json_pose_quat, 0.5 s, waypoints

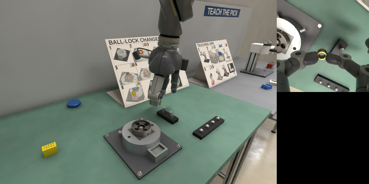R 621 26 96, 8 6 -100, 69 -73 1, 13, tips 0 -21 158, 30 95 176, 0 15 160, -30 108 170. Base. Camera 232 264 337, 83 -35 -43, -39 -92 1
{"arm": {"position": [0.621, 0.026, 0.096], "rotation": [0.015, -0.928, -0.368, -0.047], "gripper": 0.013, "thumb": [0.000, -0.021, 0.158], "index": [0.030, 0.095, 0.176], "middle": [0.000, 0.015, 0.160], "ring": [-0.030, 0.108, 0.170]}, "base": [0.000, 0.000, 0.000]}

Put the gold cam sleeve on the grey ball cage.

{"arm": {"position": [0.562, 0.107, 0.091], "rotation": [0.026, -0.889, -0.454, -0.052], "gripper": 0.000, "thumb": [0.000, -0.014, 0.154], "middle": [0.000, 0.004, 0.154], "ring": [-0.030, 0.109, 0.170]}}
